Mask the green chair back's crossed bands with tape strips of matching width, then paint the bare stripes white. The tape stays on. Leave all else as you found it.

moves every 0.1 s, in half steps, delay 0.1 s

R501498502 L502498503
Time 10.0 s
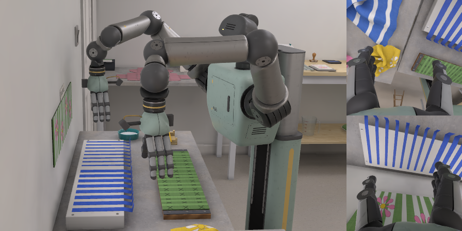C516 R431622692500600500535500406126t500425645i523574647m500574647r477574647e477541752 L489617555501600500466500594126t500576645i523426647m500426647r477426647e561540581

R502496503 L502496503
R502490503e498494497 L501490502e494492501
R502482503e498484497 L501480502e494484501
R501474502e497476495 L502472503e493476500
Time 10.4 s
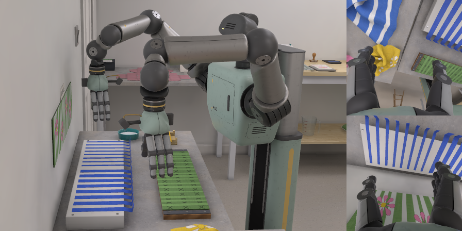C516 R430620692500600501535500406126t500425645i523574647m500574647r477574647e477540752 L489616555501600500466500594126t500576645i523426647m500426647r477426647e561539581

R501466502e497470495 L504466502e493468500
R501458502e497462495 L501458502e494460501
R502454503e500458496 L501452502e492458502
R502444503e503454493 L502442503e491454508
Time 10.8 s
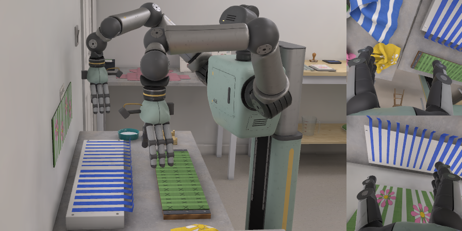C516 R430612692500600501535500406126t500425645i523574647m500574647r477574647e477533752 L489608555501600500466500594126t500576645i523426647m500426647r477426647e561532581

R502448503e502458492 L502446503e493456507
R503454501e499460494 L502454503e492458502
R503460501e497462495 L501458502e493460500
R501458502e497460495 L501458502e493460500
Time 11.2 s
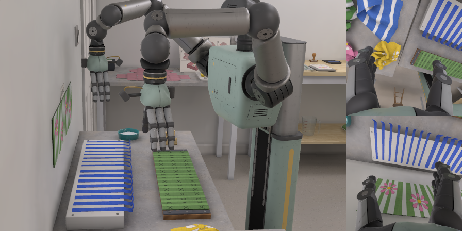C516 R431602692500600501534500406126t500425645i523574647m500574647r477574647e478523752 L489597555501600500465500594126t500576645i523426647m500426647r477426647e561522581

R502458503e498460497 L502456503e494460501
R502456503e500460496 L502454503e492458502
R502458503e499462494 L502458503e492460502
R501456502e499460494 L501456502e492460502
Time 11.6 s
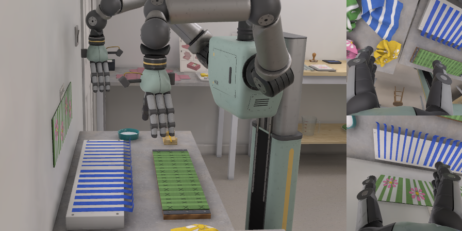C516 R430592692500600501535500406126t500425645i523574647m500574647r477574647e478513752 L489588555501600500465500594126t500576645i523426647m500426647r477426647e561513581

R501460502e497462495 L502458503e493462500
R501458502e497460495 L502456503e494460501
R502458503e498460497 L502458503e494460501
R502456503e500462496 L502456503e492460502
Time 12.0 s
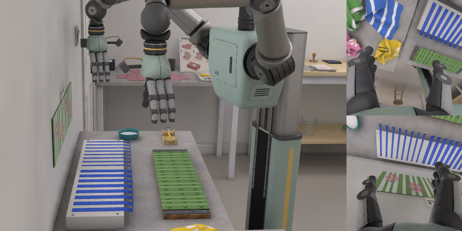C516 R430583692500600501535500406126t500425645i523574647m500574647r477574647e478504752 L489579555501600500465500594126t500576645i523426647m500426647r477426647e561503581

R502458503e497462495 L502456503e492462502
R504458502e497462495 L501456502e492462502
R502456503e499460494 L501456502e492460502
R501460502e497462495 L502460503e493462500
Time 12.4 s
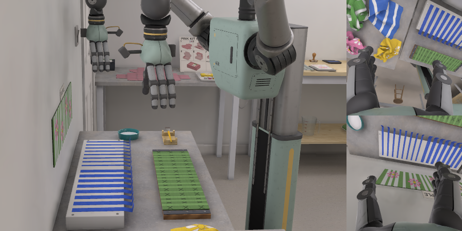C516 R431574692500600501535500406126t500425645i523574647m500574647r477574647e478495752 L489570555500600500466500594126t500576645i523426647m500426647r477426647e561494582

R501458502e497460495 L502456503e494460501
R502458503e497460495 L502456503e494458501
R502456503e499458494 L502456503e492458502
R504456502e499460494 L504456502e492460502
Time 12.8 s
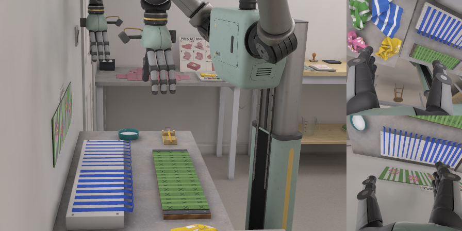C516 R430565692500600501535500406126t500425645i523574647m500574647r477574647e478486752 L489561555501600500465500594126t500576645i523426647m500426647r477426647e561485581

R502454503e499460494 L502454503e492460502
R502458503e497462495 L502456503e491460501
R502458503e497462495 L502458503e491460501
R502462503e497462495 L502460503e493462500
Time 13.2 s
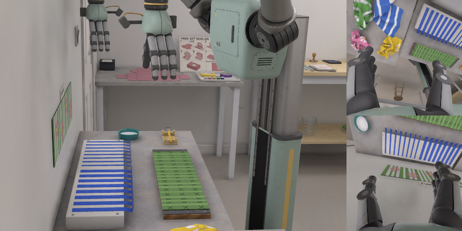C516 R430556692500600501535500406126t500425645i523574647m500574647r477574647e478477752 L489552555501600500465500594126t500576645i523426647m500426647r477426647e561476581

R502470503e495466496 L502468503e493466497
R502476503e495474496 L501476502e493474497
R501486502e497486495 L503486501e493486500
R501494502e499498494 Le492498502
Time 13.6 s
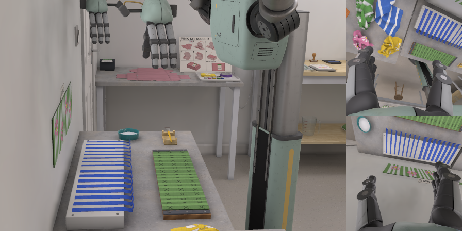C516 R430550692500600500534500406126t500425645i523574647m500574647r477574647e477469752 L489546555500600500466500594126t500576645i523426647m500426647r477426647e561468581

L502496503
hold
hold
hold
B500501500
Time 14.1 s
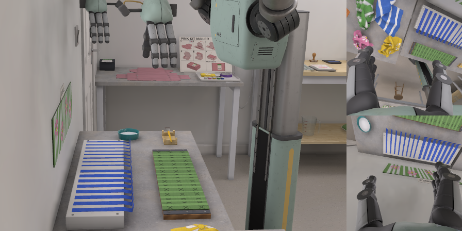C516 R430550692500600501535500406126t500425645i523574647m500574647r477574647e477468752 L489545555501600500466500594126t500576645i523426647m500426647r477426647e561468581

B498506501
B495516502
B492527503
B490536503
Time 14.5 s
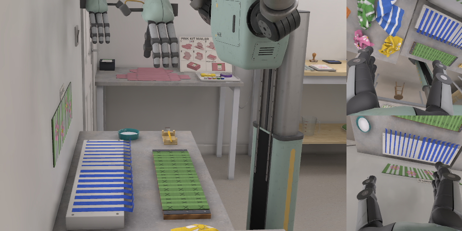C516 R431550691501600500535500406126t500425645i523574647m500574647r477574647e479468749 L491545554501600500465501594126t500576645i523426647m500426647r477426647e563468578

B488544505
B485552506
B484556506
B483560506
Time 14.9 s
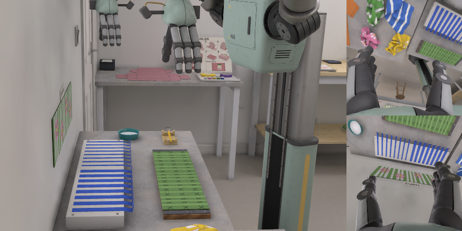C516 R444549672500600500536500407126t500425645i523574647m500574647r477574647e490468733 L505545536501600500464500593126t500576645i523426647m500426647r477426647e577468562

R504498502 B483559506
B483558506
B484555506
B486549506
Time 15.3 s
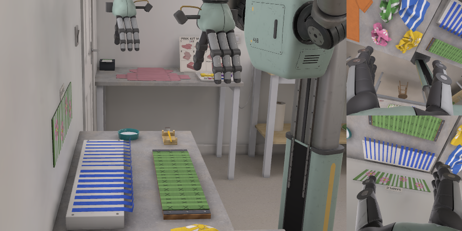C516 R461549647500600501538501407126t500425645i523574647m500574647r477574647e506468709 L525545512501600500462500593126t500576645i523426647m500426647r477426647e595468540

B488543505
B490535504
B493526503
B496515502
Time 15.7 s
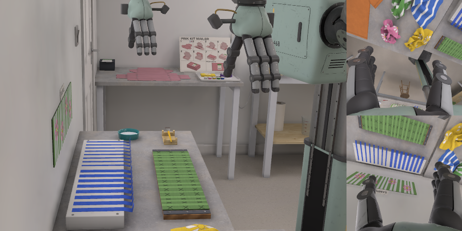C516 R474549629500600501539501408126t500425645i523574647m500574647r477574647e517468692 L540546495500600501461500592126t500576645i523426647m500426647r477426647e609467525

L500496507
hold
hold
hold
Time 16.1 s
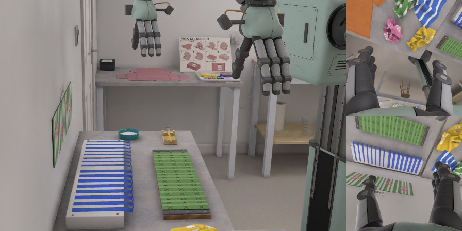C516 R476550626500600501540501408126t500425645i523574647m500574647r477574647e520468689 L542545492501600500460500592126t500576645i523426647m500426647r477426647e612467522

hold
hold
hold
hold
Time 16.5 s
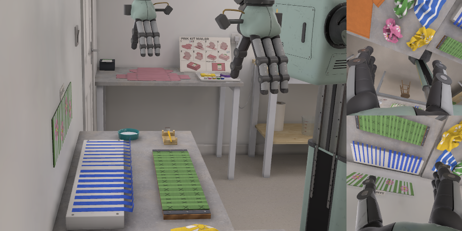C516 R476549626500600501539500408126t500425645i523574647m500574647r477574647e520468689 L542545492501600500460500592126t500576645i523426647m500426647r477426647e612468522

hold
hold
Ri500503499r500503499
Ri500512495r500512495 L504498502
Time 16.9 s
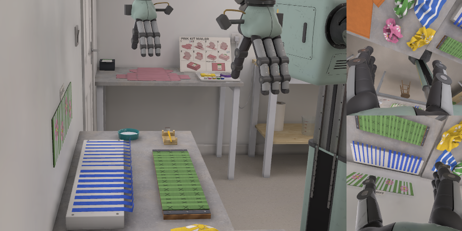C516 R476550626500600501540500408126t500425645i523574647m500574647r477574647e520468688 L542545492501600500460500592126t500576645i523426647m500426647r477426647e612468522

Ri500518491r500518491
Ri500524485r500518490
Rr500518487
Ri500511491
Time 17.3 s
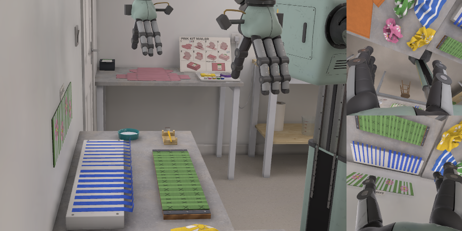C516 R476549626500600501540501408126t500425645i523592638m500574647r477590639e520468689 L543545492501600500461500592126t500576645i523426647m500426647r477426647e613468522

hold
hold
R515512498500494500500t500501500
R528532492500486500500t500504500m500496500
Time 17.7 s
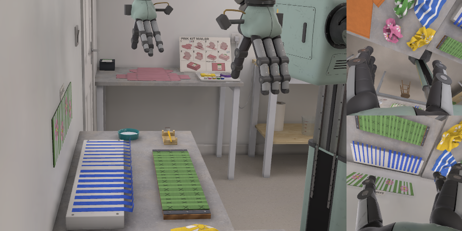C516 R476550626500600501539500408126t500424645i523600631m500574647r477602630e520468688 L542545492501600500460500592126t500576645i523426647m500426647r477426647e613468522

R539556488500478500500t500507500m500493500
R548574482498472501500t500510500m500490500
R552582482498468501500t500511500m500490500
R557586482500466500500t500509500m500490500e478530488
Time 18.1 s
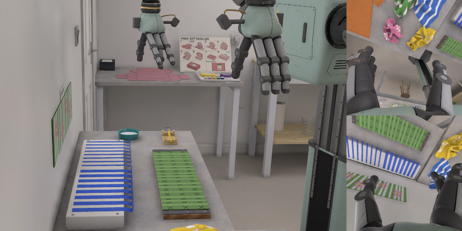C516 R484561623500600501553501415117t500431645i523600631m500566647r477602630e517472690 L543545492501600500460500592126t500576645i523426647m500426647r477426647e613468522

R557586482500468500500t500508499m500490499e480528479
R556582480499468498500t500506499m500489499e481530477
R556584480499466498500t500506500m500489500e481534469
R554584481498468501500t500507500m500489500
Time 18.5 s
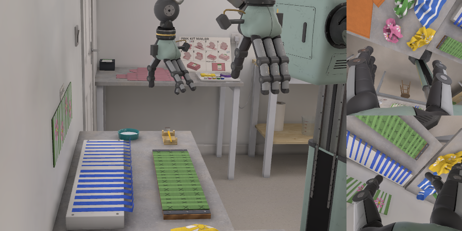C516 R496580618500600501573501431094t500442645i523600631m500553646r477602630e512478686 L542545492501600500461500592126t500576645i523426647m500426647r477426647e613468522

R555584483498468501500t500508500m500489500
R555582483499468498500t500509500m500489500
R555584483499466498500t500509500m500489500
R554584481498466501500t500509500m500488500e491544444
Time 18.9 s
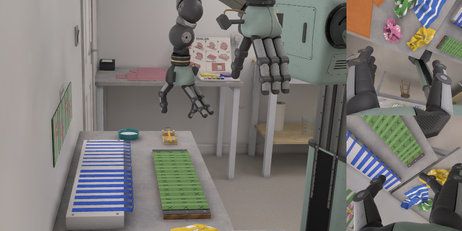C516 R508599613500600501587500451073t500449645i523600631m500540646r477602630e509487678 L542545492501600500460500592126t500576645i523426647m500426647r477426647e612468522

R554584481498468501500t500509500m500488500e497544441
R554584481500468500500t500508500m500488500e499550437
R552582482500468500500t500509500m500488500e499556442
R552584482498468501500t500510500m500495500e502560442
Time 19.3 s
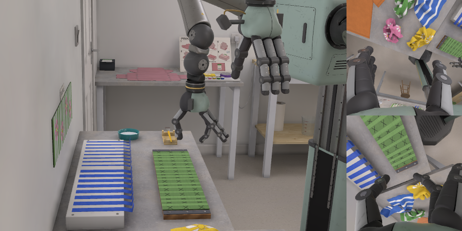C516 R519618609500600501597500475050t500459645i523601631m500526647r477602630e508497665 L542545492501600500461500592126t500576645i523426647m500426647r477426647e613468522

R555586483497466499500t500511500m500495500e509562438
R551584483499468498500t500512500m500497500e508572448
R543586485500472500500t500513499e498600471
R533586489498478501500t500504499e492618491
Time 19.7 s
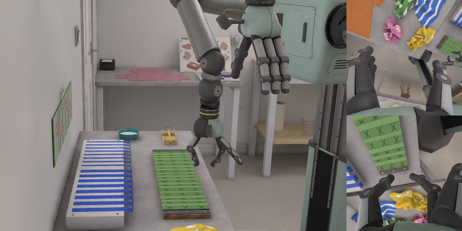C516 R531637604500600500600500500031t500470645i523601631m500519647r477602630e509511652 L542545492501600500461500592126t500576645i523426647m500426647r477426647e612468522

R520584495498488501500t500508497i500500499m500486495r500498502e496616505
R511580498t500502500i500502498m500499500r500500499e500604512
R507566500t500504501m500502501e506576506
R503544501498500501500e506550506
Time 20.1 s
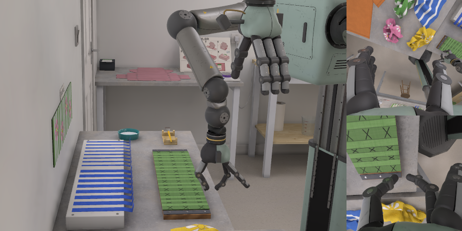C516 R536656602500600500599500510015t500478644i523599632m500511644r477602630e508536652 L542545492501600500461500592126t500576645i523426647m500426647r477426647e612468522

R501524502t500503499i500503497m500496498r500502498
Rt500502500i500504496m500501500r500502498
hold
Ri500504496
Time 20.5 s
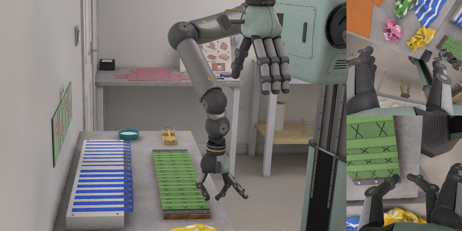C516 R536662602500600500599500511015t500481644i523599632m500513645r477598633e509542653 L543545492501600500461500592126t500576645i523426647m500426647r477426647e613467522

Rm500502501r500502498
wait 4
R502498503
hold
R502498503
hold
hold
R487490501
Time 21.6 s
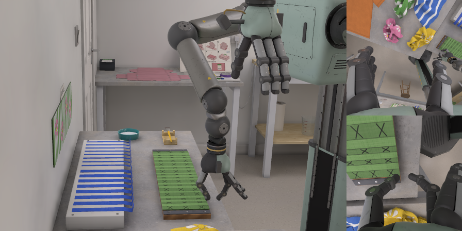C516 R536662602500600500599500510018t500481645i523599632m500517647r477596635e509542653 L542545492501600500461500592126t500576645i523426647m500426647r477426647e613467522

R471478499500500504500
R447464495498500508500
R429458492497500511500
R414460487498500513500
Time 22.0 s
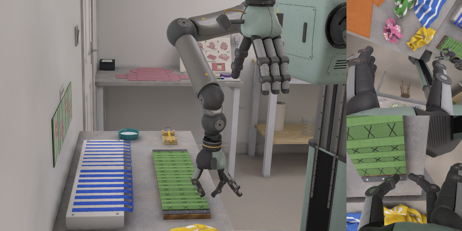C516 R530658601497600499599503511018t500481645i523599632m500517647r477596635e508538654 L542545492501600500461500592126t500576645i523426647m500426647r477426647e613467522

R411468482500500512500
R413480474499500510500
R409488467499500510500
R410496464498500508500e510512482
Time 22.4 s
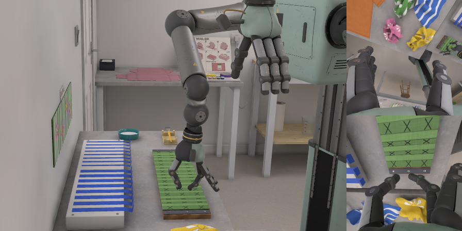C516 R511651597488599499599512510018t500481645i523599632m500517647r477596635e507533655 L542545492501600500461500592126t500576645i523426647m500426647r477426647e613467522

R411498463498500508500e513524475
R412498465499500510500e520520467
R412500465499500510500
R419506468498500508500
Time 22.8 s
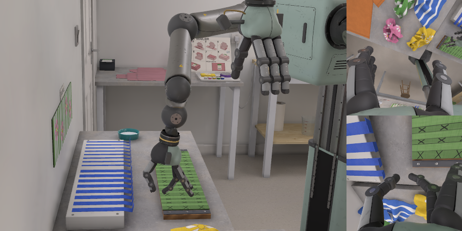C516 R491651588483598499598517510018t500481645i523599632m500517647r477596635e510536650 L542545492501600500460500592126t500576645i523426647m500426647r477426647e613468522

R435516474497500507500
R456524485e530548472
R475526497e525546480
R490516504
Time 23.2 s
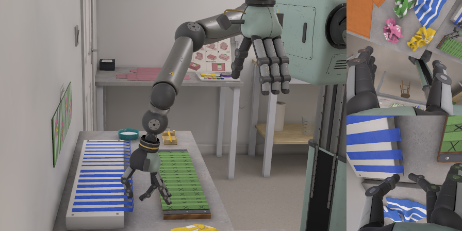C516 R476654582479598498597521510018t500481645i523599632m500517647r477596635e516543642 L542545492501600500461500592126t500576645i523426647m500426647r477426647e613467522

hold
hold
R502498503
hold
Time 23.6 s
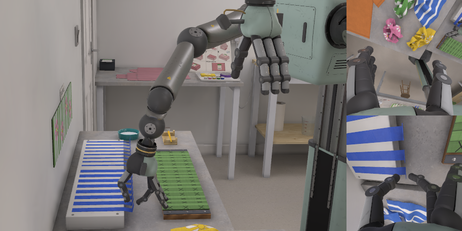C516 R474657582478598497597522510018t500481645i523599632m500517647r477596635e517545641 L542545492501600500461500592126t500576645i523426647m500426647r477426647e613467522

hold
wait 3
R501498506
hold
hold
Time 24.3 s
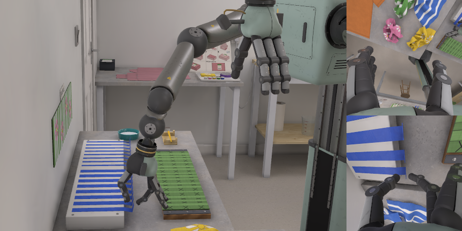C516 R474657582478598497597522510018t500481645i523599632m500517647r477596635e517546641 L542545492501600500461500592126t500576645i523426647m500426647r477426647e613467522

hold
R500506504t500503500i500503497m500496500r500507494
R499514506t500505500m500495500
R499518506t500505500m500494500
R499516506501502502500t500505500m500494500
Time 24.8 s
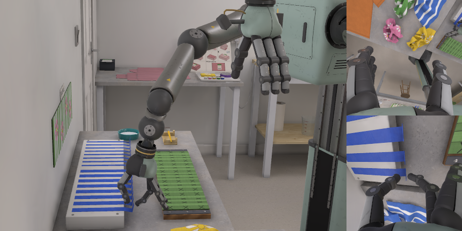C516 R474659582478598497597522510014t500483645i523599632m500514647r477599632e518547641 L542545492501600500461500592126t500576645i523426647m500426647r477426647e613467522

R500510504t500505500m500494500
Rt500505500m500494500
Rt500505500m500499499
Rt500505500m500499499
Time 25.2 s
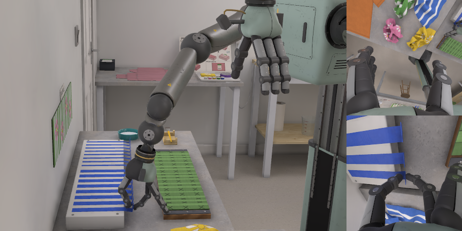C516 R474661582478598498597522509004t500488645i523599633m500510648r477601631e520550640 L542545492501600500461500592126t500576645i523426647m500426647r477426647e613467522

Rt500501500m500496499
Rt500503498i500503497m500490496r500500499
Rt500506496i500499500m500484493r500498502
R500496504t500510494i500497503m500478489r500495504
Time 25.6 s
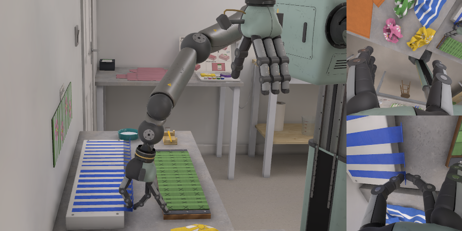C516 R474661583478597498597522509000t500492645i523599633m500509647r477601631e520550640 L542545492501600500461500592126t500576645i523426647m500426647r477426647e613467522

R490482504i500495504m500480490r500494505e502504499
R478464502i500496503r500493505
R466448502i500496503r500494505
R458436500t500509496i500496502m500482491r500495503
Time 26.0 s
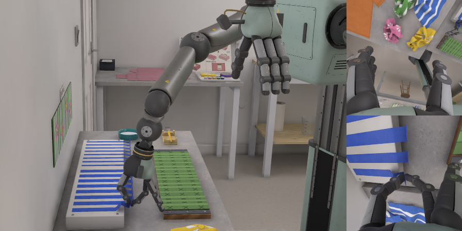C516 R471658582478597498597522509000t500493643i523593637m500506646r477594637e519549640 L543545492501600500460500592126t500576645i523426647m500426647r477426647e613468522

R446430500i500497502r500496502
R440428502e539498453
R448424499i500495503r500502498e537494456
R461422498i500497502e516480476
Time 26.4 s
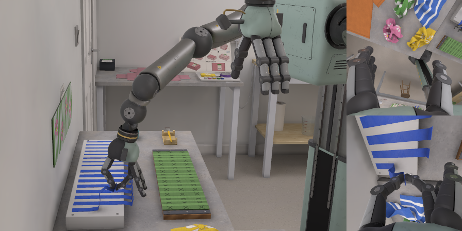C516 R459644582478598498597522509000t500493643i523589640m500506646r477584643e522545635 L542545492501600500461500592126t500576645i523426647m500426647r477426647e613468522

R482426504e492460498
R501430509i500498501
R511430510i500499500
R521436511
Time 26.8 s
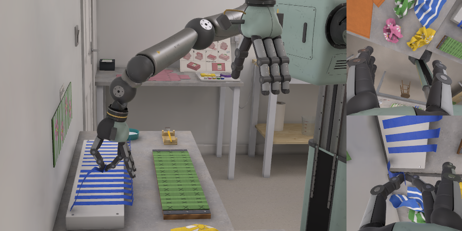C516 R453628580478597498597522509000t500493643i523586642m500506646r477584643e521535634 L542545492501600500461500592126t500576645i523426647m500426647r477426647e613467522

R539454514i500498501
R553472517i500496502
R559486523501500497500
R559494527
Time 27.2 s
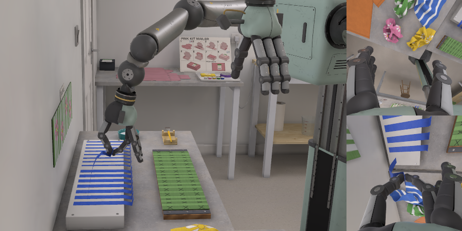C516 R460618582477597498597523509000t500493643i523583643m500506646r477584643e512522645 L542545492501600500461500592126t500576645i523426647m500426647r477426647e613467522

R557498531500500496500i500498501
R557498531
R556498529500500496500
R556498529
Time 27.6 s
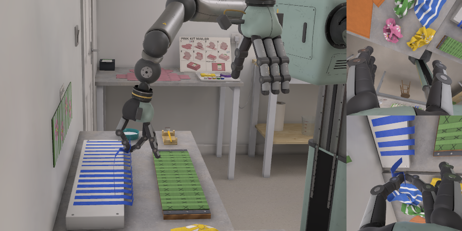C516 R472617588479598498597521509000t500493643i523581644m500506646r477584643e506518656 L542545492501600500460500592126t500576645i523426647m500426647r477426647e613467522

R556498529501500497500
R557500531501500497500e493490523
R556506529500500496500e494494520
R555516527e493510516
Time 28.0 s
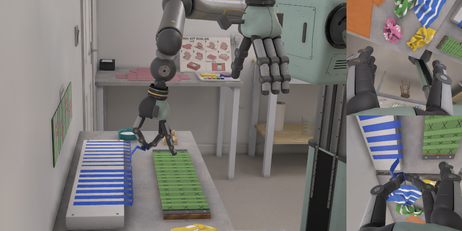C516 R484617594481598498598519509000t500493643i523580644m500506646r477584643e504516662 L542545492501600500460500592126t500576645i523426647m500426647r477426647e613468522

R550544521501498497500e496528505
R550570516
R566572511501500497500
R582556511
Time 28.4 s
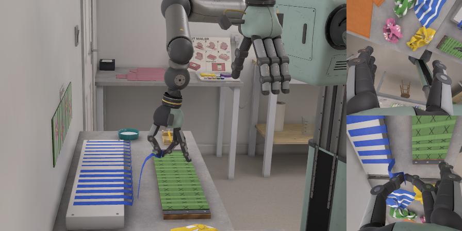C516 R495627598483598498598517510000t500493643i523580644m500506646r477584643e503521664 L543545492501600500460500592126t500576645i523426647m500426647r477426647e612468522

R594542512500500496500
R604538513500500493500
R599544512501500490500
R589560511502500487500
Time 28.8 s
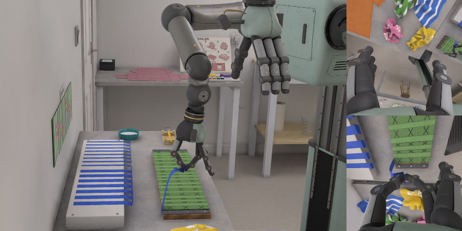C516 R515637600486599498599514510000t500493643i523580644m500506646r477584643e504529662 L543545492501600500460500592126t500576645i523426647m500426647r477426647e613468522

R570574511500500488500
R556580508501500490500
R543580509501500490500
R529568505500500493500
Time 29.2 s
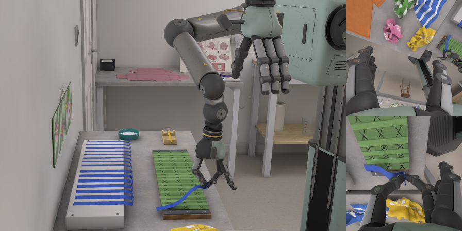C516 R531653602494600499599506510000t500493643i523580644m500506646r477584643e507542658 L542545492501600500460500592126t500576645i523426647m500426647r477426647e612468522

R517552504499500494500
R508538502499500494500
R502520503
R501504502
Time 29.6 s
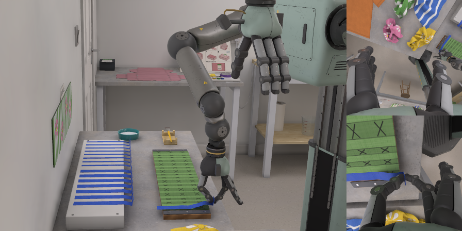C516 R536665602500600500600500510000t500493643i523580644m500506646r477584643e509551658 L543545492501600500461500592126t500576645i523426647m500426647r477426647e612468522

R499498503500500500500
hold
hold
hold
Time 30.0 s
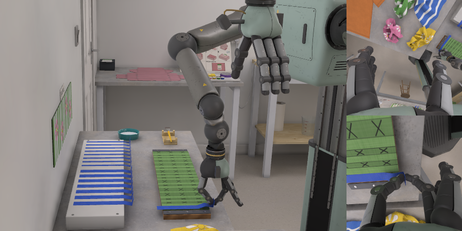C516 R536666602500600500600500510000t500493643i523580644m500506646r477584643e509552658 L542545492501600500460500592126t500576645i523426647m500426647r477426647e612468522

hold
R499500503t500504498m500490496r500503498
Rt500499500m500499500r500501500
Rm500501500
